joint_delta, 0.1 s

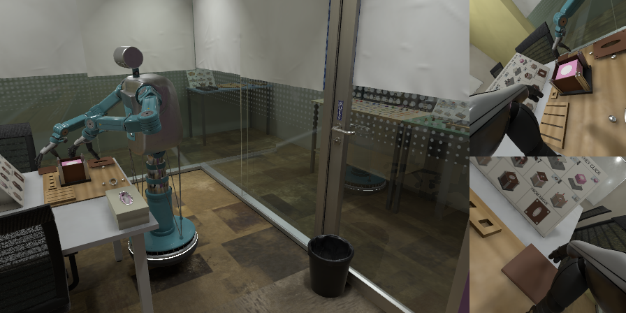R joints 50 37 -59 76 37 -50 35, 590 -252 791, -3 1 -100, 99 10 -2, 96, tips 15 -12 122, 21 108 123, 4 111 123. L joints 52 74 -56 125 73 -52 3, 419 251 951, 0 0 -100, -70 71 0, 96, tips 15 29 113, 22 -122 114, 4 -123 115. Torso joints 323. Base. Camera 530 2005 1517, -45 -82 -34, -87 49 -2

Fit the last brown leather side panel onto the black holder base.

R511490504438521535462500t500495499i500503499m500501500 Lt500500500i500499500m500500500
